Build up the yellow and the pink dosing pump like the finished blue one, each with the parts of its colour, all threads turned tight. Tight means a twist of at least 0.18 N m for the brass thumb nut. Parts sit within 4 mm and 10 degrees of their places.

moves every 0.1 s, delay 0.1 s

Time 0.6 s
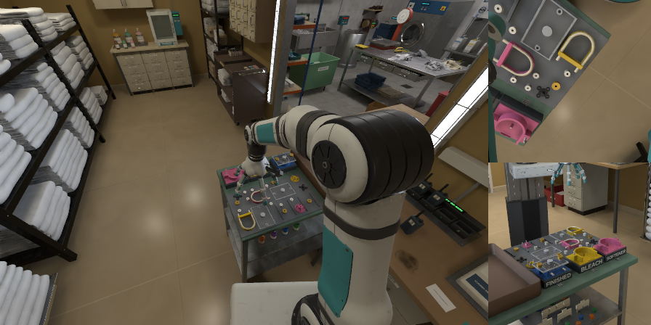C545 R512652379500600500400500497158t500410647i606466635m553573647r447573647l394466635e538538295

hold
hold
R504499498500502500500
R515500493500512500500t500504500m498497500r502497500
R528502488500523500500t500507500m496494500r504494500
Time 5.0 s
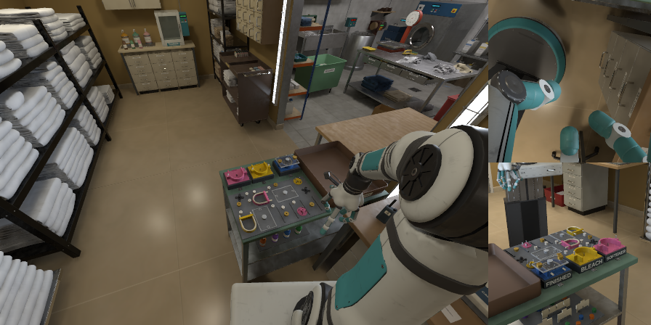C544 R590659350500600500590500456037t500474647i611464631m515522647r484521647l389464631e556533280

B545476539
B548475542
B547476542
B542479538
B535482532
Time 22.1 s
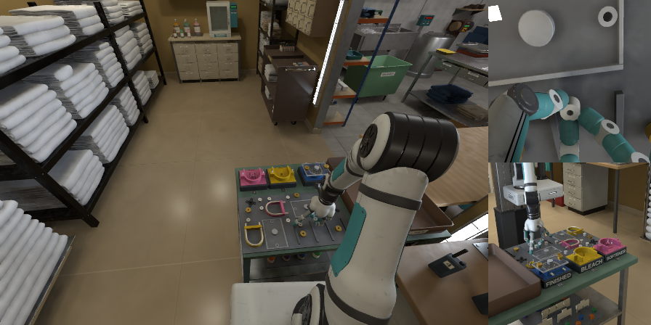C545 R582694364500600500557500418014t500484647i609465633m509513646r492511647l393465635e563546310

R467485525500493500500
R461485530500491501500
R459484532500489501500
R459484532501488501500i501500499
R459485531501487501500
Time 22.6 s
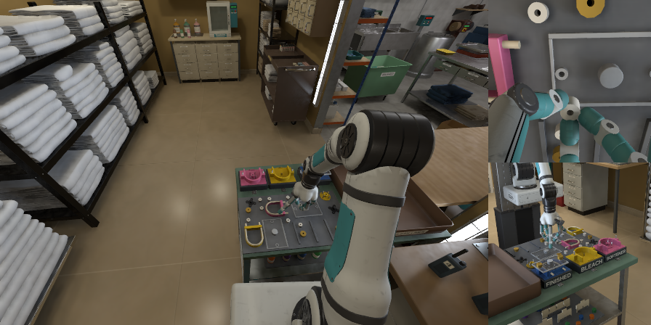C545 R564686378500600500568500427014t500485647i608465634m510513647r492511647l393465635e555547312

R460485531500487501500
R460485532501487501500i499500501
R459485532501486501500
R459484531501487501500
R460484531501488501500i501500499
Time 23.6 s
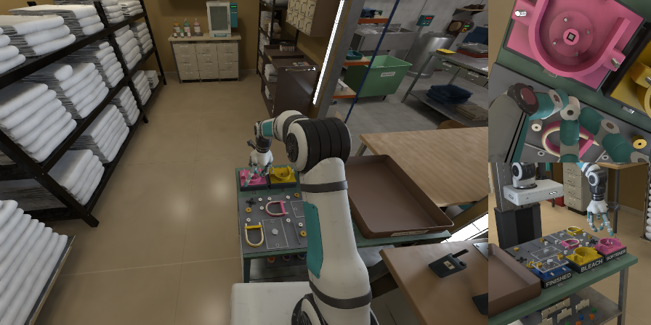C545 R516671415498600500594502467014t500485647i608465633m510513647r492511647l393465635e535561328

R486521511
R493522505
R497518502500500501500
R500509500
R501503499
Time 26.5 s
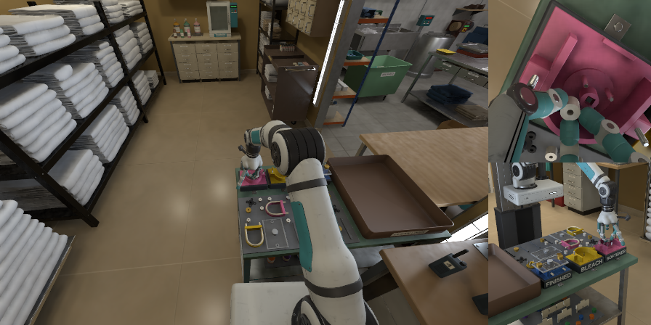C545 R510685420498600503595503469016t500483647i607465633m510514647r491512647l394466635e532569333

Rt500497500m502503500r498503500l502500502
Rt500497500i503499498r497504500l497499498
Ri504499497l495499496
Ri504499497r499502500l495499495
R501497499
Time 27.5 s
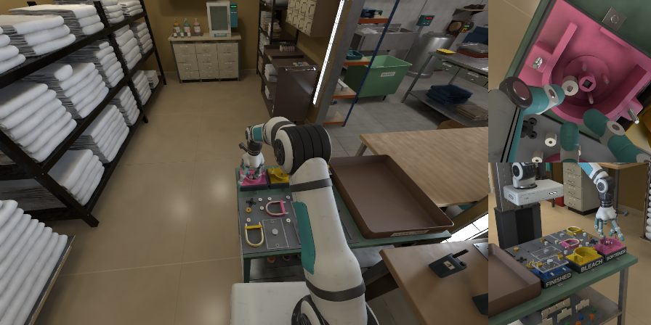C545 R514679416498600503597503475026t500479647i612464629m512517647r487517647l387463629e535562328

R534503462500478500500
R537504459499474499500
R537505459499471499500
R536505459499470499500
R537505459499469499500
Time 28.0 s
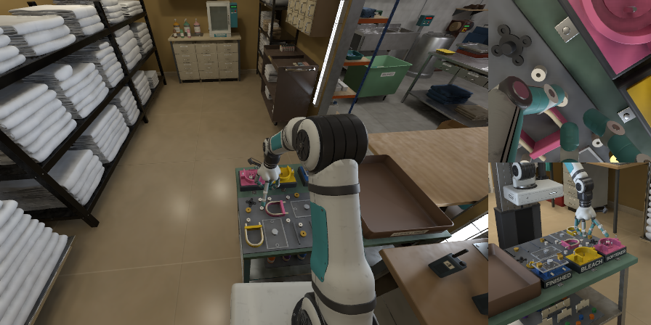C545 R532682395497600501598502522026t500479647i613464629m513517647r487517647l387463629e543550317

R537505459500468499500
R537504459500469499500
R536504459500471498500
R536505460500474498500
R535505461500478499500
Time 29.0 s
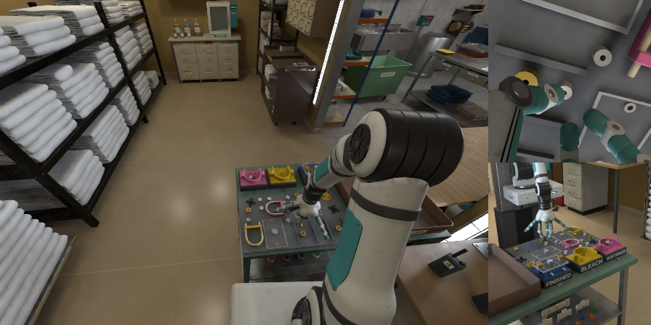C545 R565690358500600500552500586026t500479647i613464629m513517647r487517647l387463629e555542304

R501499499
hold
R500501499
R500510499
R501519498500501500500t500503500m498498500r502498500
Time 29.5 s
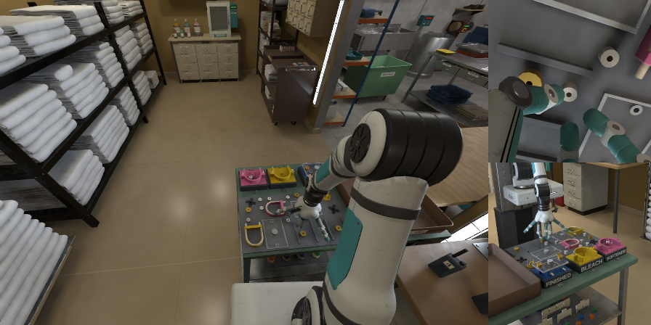C545 R565692358500600500552500586026t500479647i613464629m513517647r487517647l387463629e556543306

R501519499t500506500m496495500r504495500
R500514499t500506499r504495499
R500507499t500506499m496495499r504494499
Rt500506499m496495499r504495499
Rt500501499m499498499r501499499
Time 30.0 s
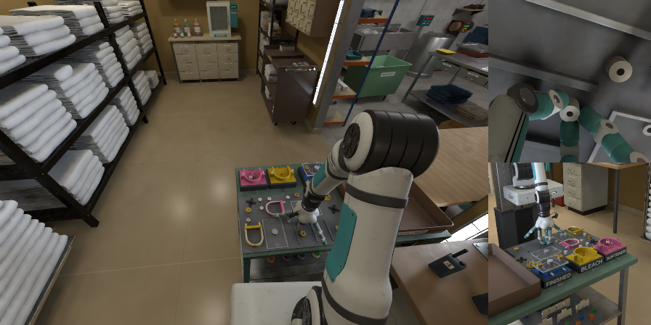C545 R565699358500600500552500585014t500485647i613464629m509512647r491512647l387463629e557546311

Ri498501502r501499498l502501502
Ri496501503m499498498l503501503
Rt500502499i496501504m499499499r501499499l503501503
hold
hold
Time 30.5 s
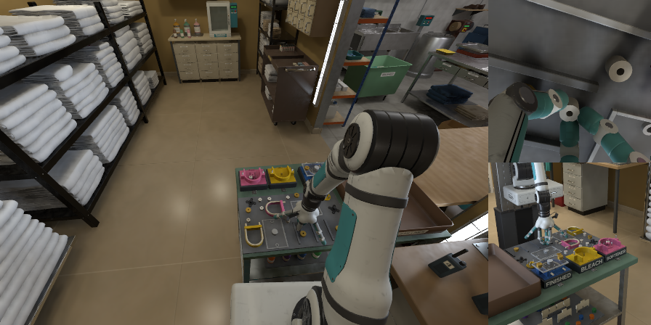C545 R565699358500600500552500585014t500484647i610464632m509512647r491512646l390464632e557546311

R500491500i499500500
R499484502
R493483509500499500500
R485485519500498500500
R478488528499497500500
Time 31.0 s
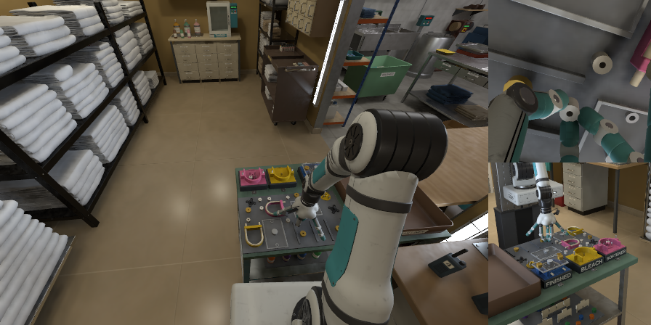C545 R563693362500600500551500586014t500485647i605466636m509512647r491512646l390464632e555544308

R473489535500497501500
R471489538500496501500
R471488538500495501500
R471488538500495501500
R471488538500495501500
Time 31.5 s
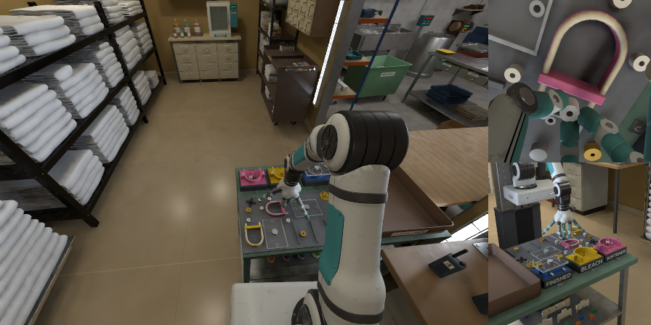C545 R546686384499600499544501590014t500485647i605466636m509512647r491512646l390464632e547548315

R471488539501495502500
R471488538501495502500
R471488538500495501500
R471489538500495501500
R472490538501496501500
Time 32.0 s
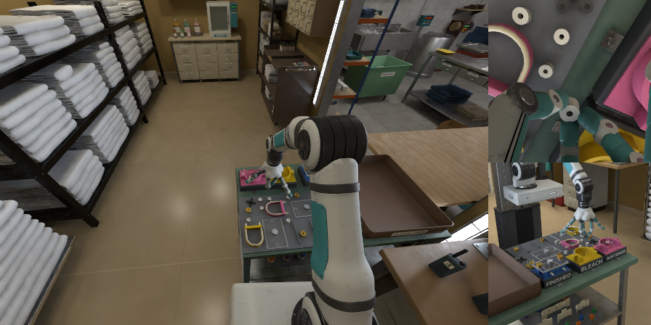C545 R529680406497600499535502594014t500485647i605466636m509512647r491512646l390464632e541557324

R473491536501496501500
R477495531
R483500523500499501500
R491507513
R496512505
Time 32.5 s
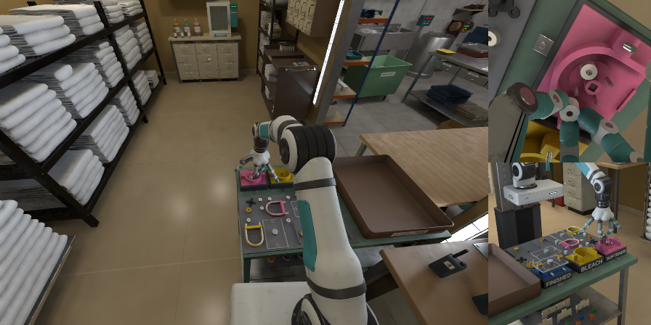C545 R517678420497600498531503595014t500485647i605466636m509512647r491512646l390464632e536566332

R499508501
hold
R501499499501500500500
hold
hold
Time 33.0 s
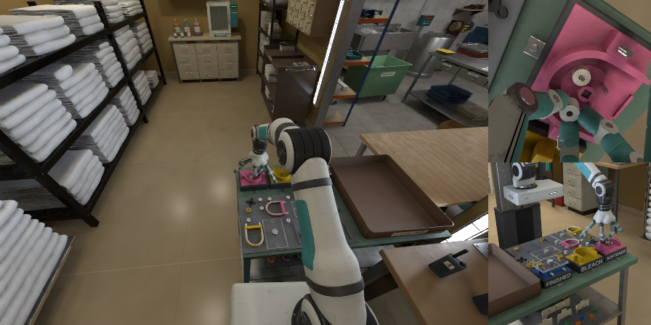C545 R517682421496600499531502595014t500485647i605466636m509512647r491512646l390464632e535569334

R502500499
R502502498
R501504498
R501504499
R501502499
hold
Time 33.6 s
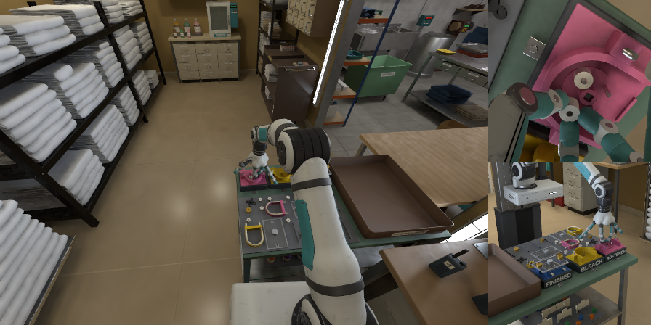C545 R517684421496600499531502595014t500485647i605466636m509512647r491512646l390464632e535570334

hold
hold
R501502499
R501504499i504499497m498499499r500499500
R501503499t500501500i501500499m499500500r500499500
Rt500499500i499500500m501500500r500501500
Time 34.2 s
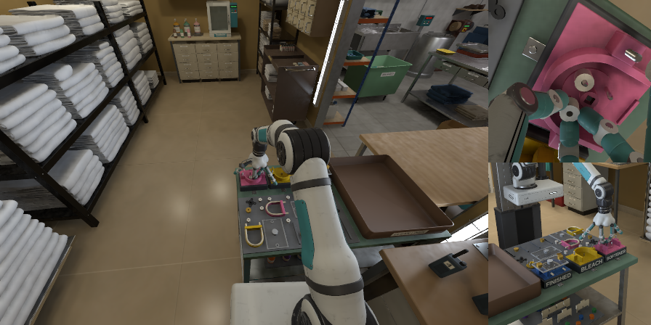C545 R517685421496600499531502595014t500485647i606466636m509512647r491512647l390464632e535570335

Ri499500501m501501500r499501500
Rt500499500i497501502
Rt500499500m501501500r498502500
Rt500497500i498501502m502503500r497504500
Rr496505501
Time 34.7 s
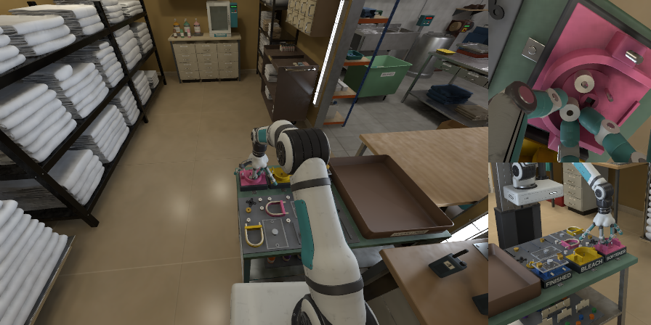C545 R517685421497600499531502595017t500483647i602467638m510513647r492512646l390464632e535570335

Rr495505501
Ri502499499
R501497499t500499500m501501500r494504501
R502487498t500498500m501502500
R502478497500499500500r495502501
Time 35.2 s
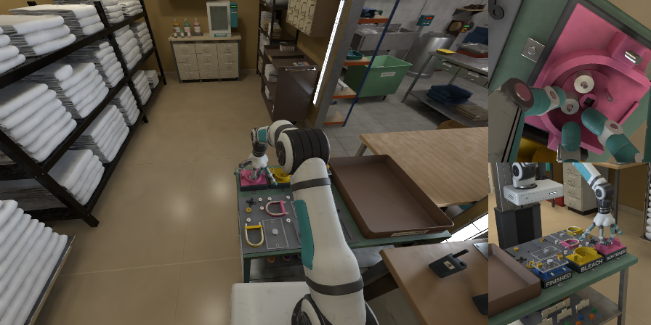C545 R517685421497600499531502595023t500481647i603466637m512516647r489517646l390464632e535570335

R503480489500494500500
R503490481500488500500i505498496r501499500l498500498
R504500474501478499500r503498500l498499498
R505507470501469499500l497499497
R506510469500465499500i504499496
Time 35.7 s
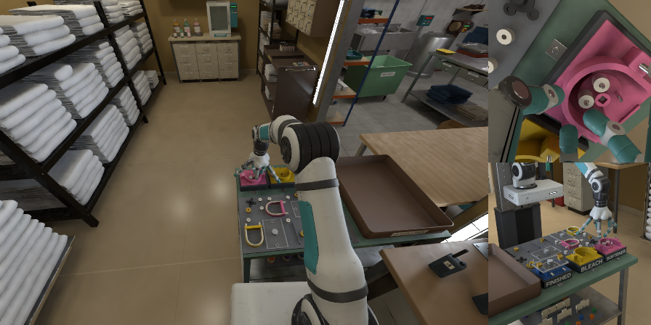C545 R518679413498600499511501599027t500479647i606465635m513517647r486518647l391465632e536562328

R506511470500465499500i504499496
R506512468501466499500l497499497
R506512468501469499500
R505513474500480500500
R504513483500492500500l497499497
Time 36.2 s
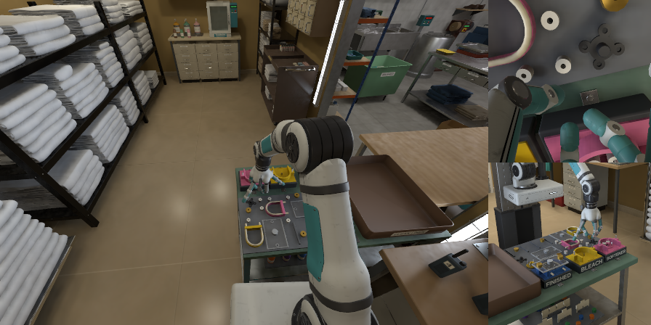C545 R521686397500600500449500586026t500479647i607465634m513517647r488517647l390464632e536555322

R502508492
hold
hold
hold
R501510498
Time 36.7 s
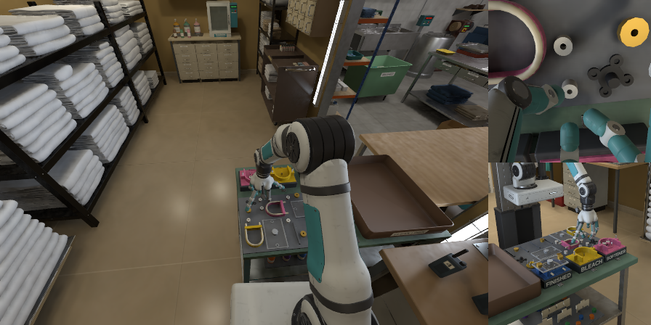C545 R522690392500600500443500582026t500479647i607465634m513517647r488517647l389464631e536555321

R501521496t500502500i505499495m498498500r501498500
R501521497t500505500m497496500r503496500
R501514499t500505500m497495500r503496500
R501507499t500505500m496495500r503496500
Rt500505500m496495500r503495500
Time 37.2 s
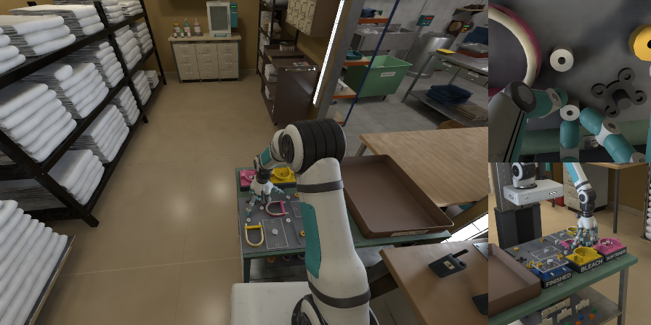C545 R522698391500600500443500582017t500484647i608465634m510513647r490514647l389464631e535559325

Rt500505500m496495500r503495500
Rt500502498m498498498r501498498l499500499
R501500499i503499497
Rt500502498l501500500
Ri502499498r502499499
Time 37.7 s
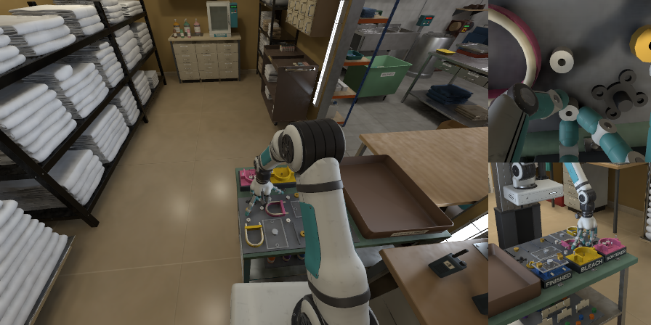C545 R522699391500600500443500582014t500485647i608465634m509512647r491512647l390464632e535559326

hold
R501498499
R501491499
R501482500
R499473504
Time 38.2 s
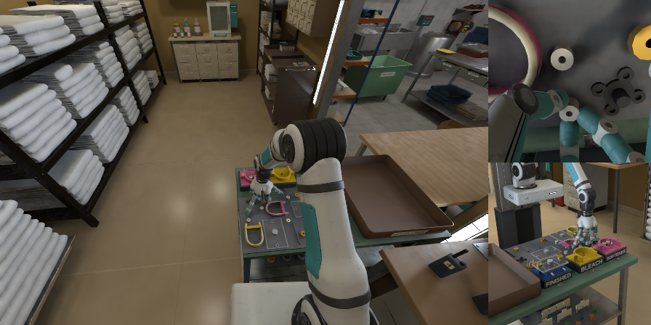C545 R522696391500600500443500582014t500485647i607465634m509512647r491512647l394465635e535558325

R497469511
R492471524
R488475536499499501500
R486478542
R486480544500499500500
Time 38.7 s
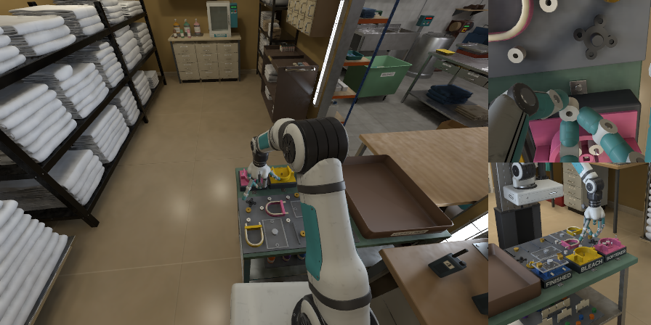C545 R516680407499600499442500582014t500485647i607465634m509512647r491512647l394465635e535559326

R487483542500499500500
R488488539
R491499529
R494509519
R497513510
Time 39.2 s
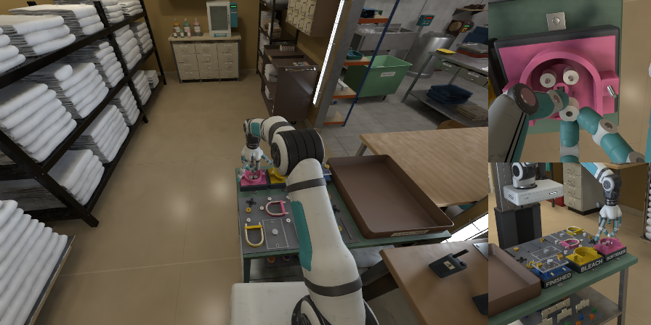C545 R510678425499600498441501581014t500485647i607465634m509512647r491512647l394465635e531573335

R499514504
R500508501
R501502499
hold
hold
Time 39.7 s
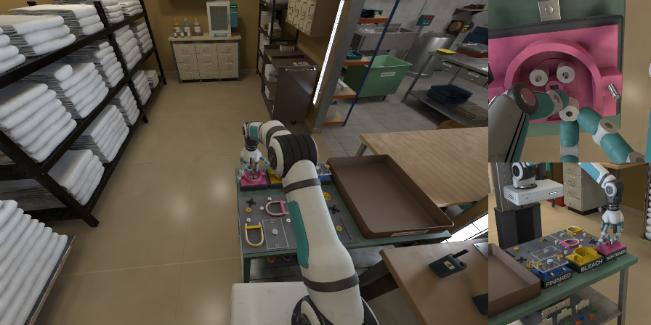C545 R509682427499600499441501581014t500485647i607465634m509512647r491512647l394465635e531576337

R501501499500500499500
R501504499500500498500m499498499r501499499l496499497
R500504499
R500503500
hold
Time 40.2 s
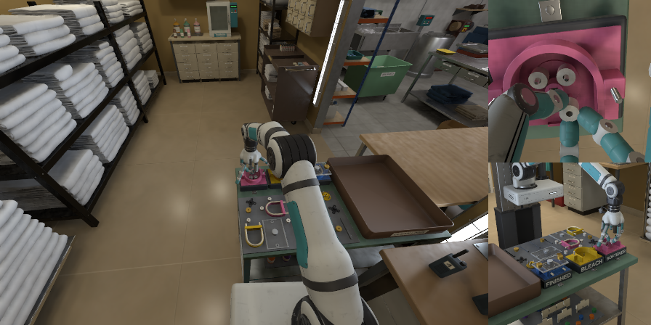C545 R509684427501600499441502581014t500485647i607465634m509512647r491512647l392465633e530577338

R501500499
hold
hold
R501502499
R502504499t500502499i502499498m499499500
R502503499t500501500i501500499r500499500
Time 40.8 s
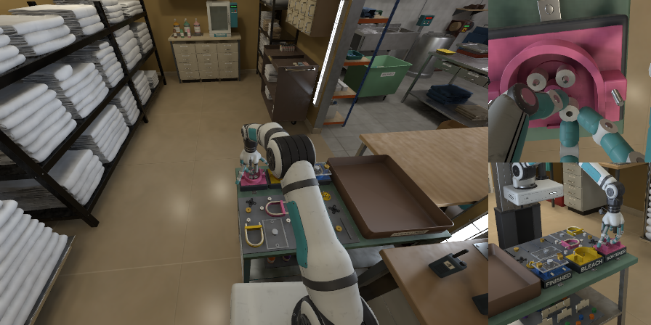C545 R509685427501600499441502581014t500485647i607465634m509512647r491512647l391465633e530577338

Rt500499500i501500500m500500499r500501500l499500500
Rm500500499
Rt500498500m501501500r499501500
Ri500499500m501501500r499501500l500500501
Rt500496500i498500502m502503500r498503500
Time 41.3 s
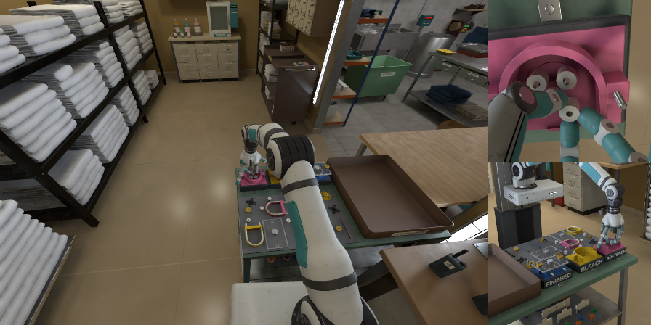C545 R509686427501600499441502581017t500483647i607465634m510513647r490514647l391465632e530578338

Rt500495500i499500501m502503500
Ri501500500l501500500
Rt500499500
R500497499t500499500m502503500r499501500l498499498
R500486499i504499497l496499496
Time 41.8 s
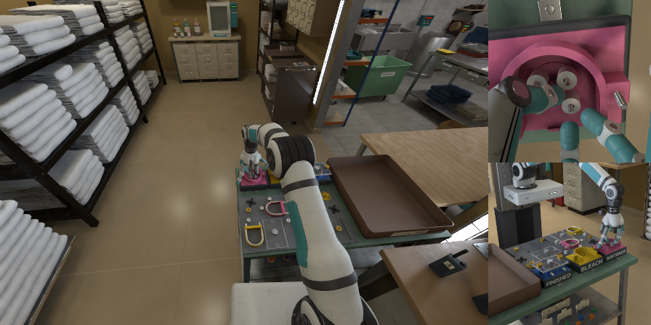C545 R509685427501600499441502581024t500479647i607465635m512515647r488516647l395466636e530578338

R502474498t500500499i505499496l496499497
R509473494500498500500t500501500i505499496m500501500l496499497
R516480489500496500500i503499497
R527491482500494500500i502499498l496499496
R536500476500491500500l496499496
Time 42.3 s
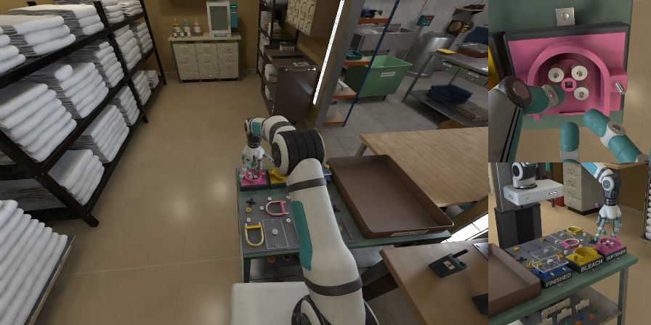C545 R516675422501600499437502578026t500479647i612464630m513518647r488517647l391465633e534568333

R541506473500487501500
R542508472500485501500
R542508471500485500500l499499499
R542508471500485500500
R543509472500485500500
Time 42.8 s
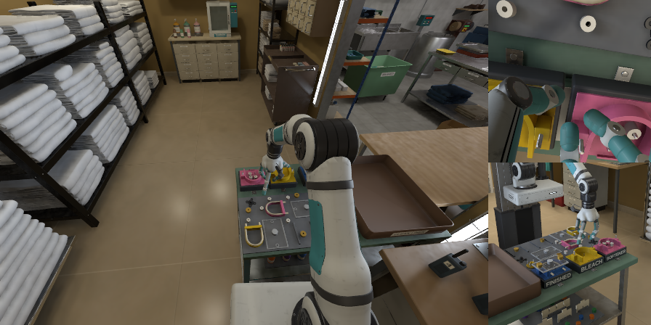C545 R536679409500600500420500560026t500479647i613463629m513518647r488517647l387463629e542559326

R542510473500486500500
R537511475500490500500
R531513478500493500500
R520515486
R510516493
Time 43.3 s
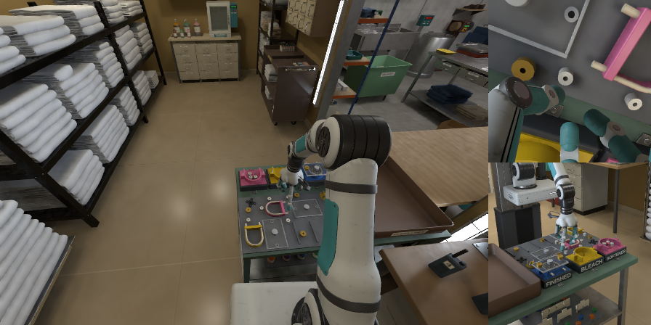C545 R556687396500600500409500542026t500479647i613463629m513518647r488517647l387463629e552554322

R504510497
R501502499
hold
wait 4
R500500499
hold
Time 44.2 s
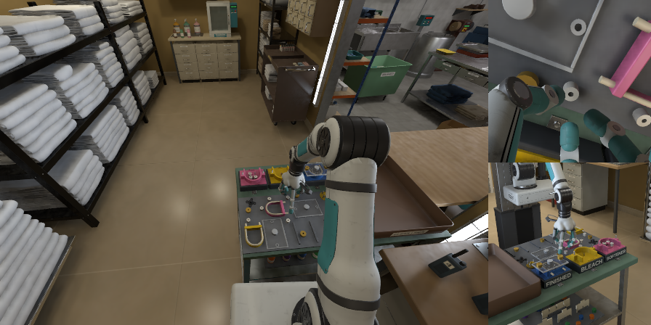C545 R557690395500600500410500543026t500479647i613463629m513518647r488517647l387463629e552555323

hold
hold
R500510499
R500520499t500502500m499498500r501498500
R500520499t500505500m497496500r503496500
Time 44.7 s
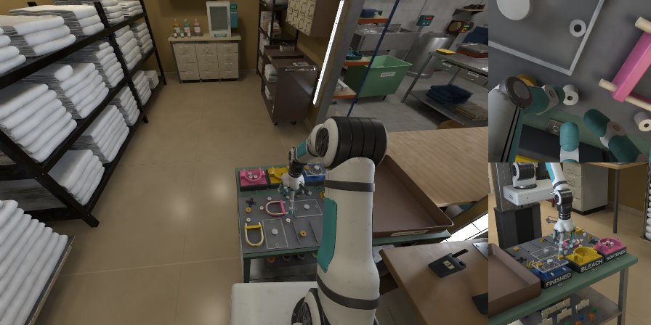C545 R557695396500600500410500543025t500480647i613463629m512517647r488517647l387463629e552558326

R500514499t500505500m497496500r503496500
R500507499t500505500m497495500r503495500
Rt500505500m497495500r503495500
R501499499t500505500m496495500r504495500
Rt500502498m498498498r502498498l501501501
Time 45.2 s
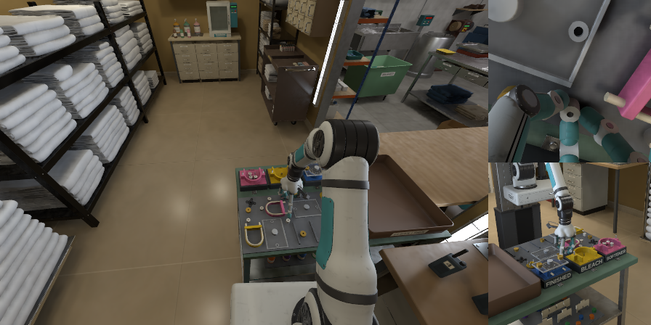C545 R557699395500600500410500543014t500486648i613463629m510513648r491512648l387463629e552560328

Ri499501501l503501503
Rt500502498i498501502l504501503
Rm499499499r501499499l503501503
Ri498501502l502501502
R500497499
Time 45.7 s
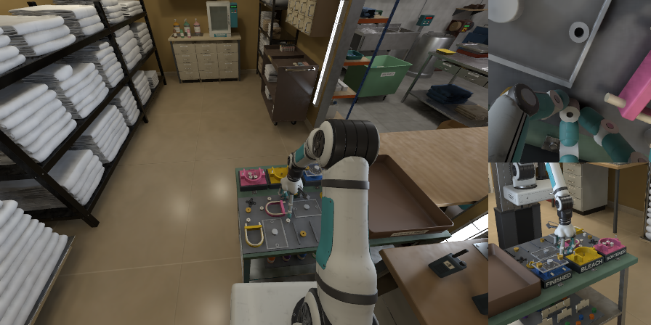C545 R557699395500600500410500543014t500485647i611464631m509513647r491512647l391464632e552560328

R501490499
R500481499
R498472501
R493467505500501501500
R483470514500504500500
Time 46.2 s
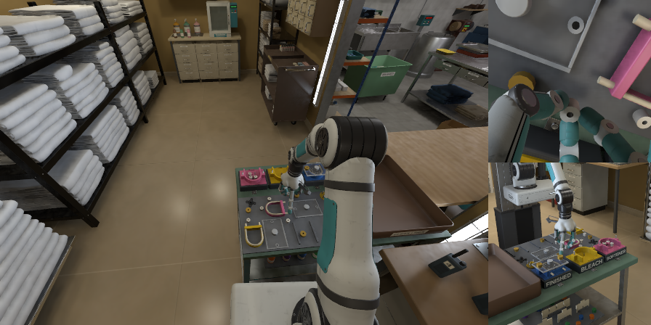C545 R555687397500600500410500543014t500485647i610465632m510513647r491512647l391465633e551555322

R472476522500506500500
R464482528500508500500
R461486531500510500500
R460487532500510500500
R460488532500510500500
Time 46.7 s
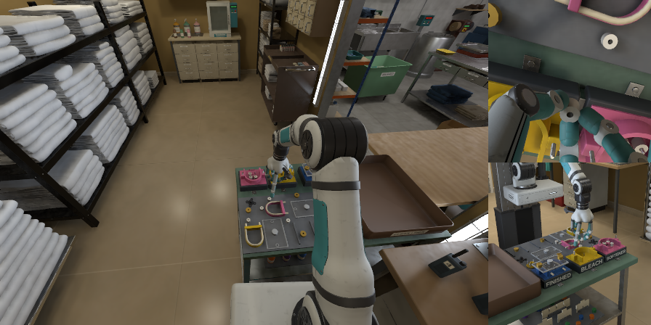C545 R536678412500600500418501557014t500485647i610465632m510513647r491512647l391465633e543559327

R460490531500509501500
R462493530500507501500
R470501524501505500500
R480510516
R490515508
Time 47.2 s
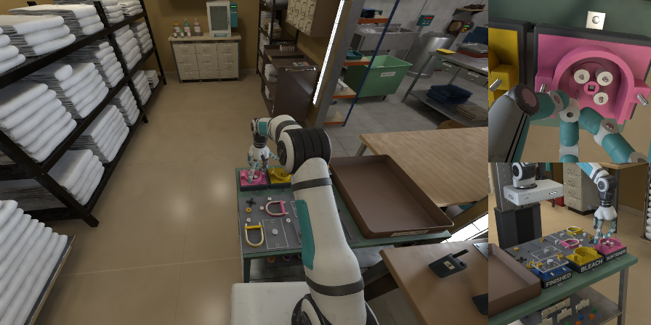C545 R517677427501600499425501566014t500485647i610465632m509513647r491512647l391465633e535572335

R496516503500500501500
R499510500
hold
R501499499501500500500
hold
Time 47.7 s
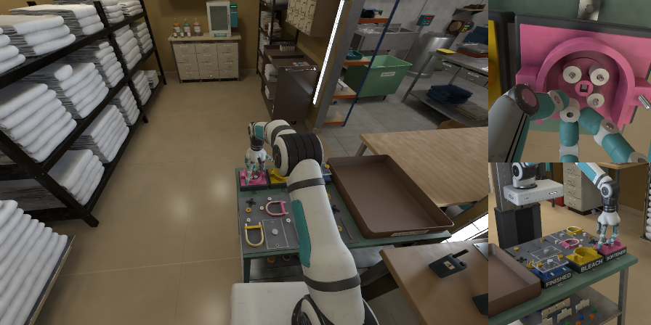C545 R516682428500600500425500567014t500485647i610465632m509513647r491512647l391465633e534575337

hold
hold
hold
R502499498
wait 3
R501501499
R501503499499500500500
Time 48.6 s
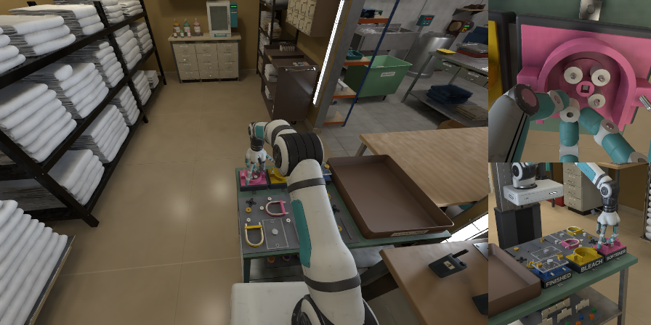C545 R516682428500600500425500567014t500485647i610465632m509513647r491512647l391465633e534575337

R501504499
R501503500
R501501499
hold
hold
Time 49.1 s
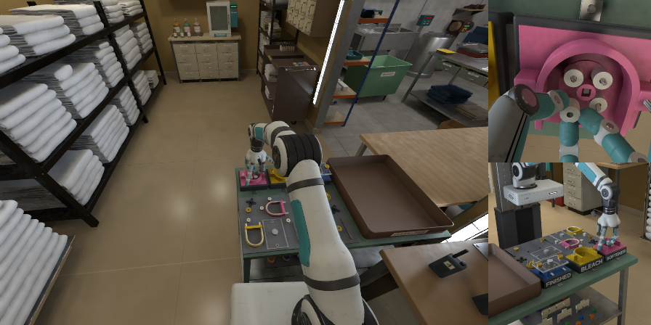C545 R516684428500600499425501567014t500485647i610465632m509513647r491512647l391465633e534576338

hold
R501502500
R501504500t500502499
R501503499t500501500m499500500r501500500
Rt500499500m500501500r500501500
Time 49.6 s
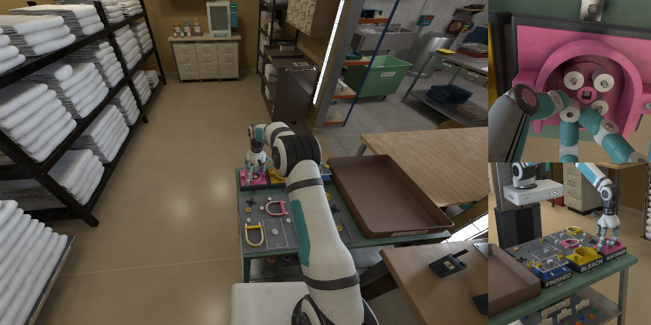C545 R516686428500600499425501567015t500485647i610465632m510513647r491512647l391465633e533577339

Rm501501500r499501500
Rt500499500
Rt500499500m501501500r499501500
Rt500496500m502503500r498503500
Ri502499498l498499498
Rl497499497
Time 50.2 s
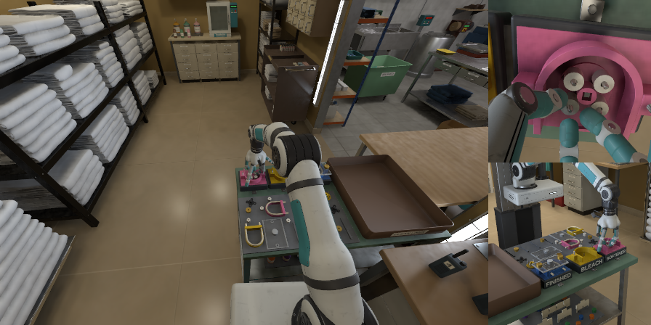C545 R516686428500600499425501567020t500482647i610465632m511515647r489514647l391465633e533577339

Ri502499498
R501497499
R502486498
R503476496500502500500
R508478488500510499500i501500499l499500499
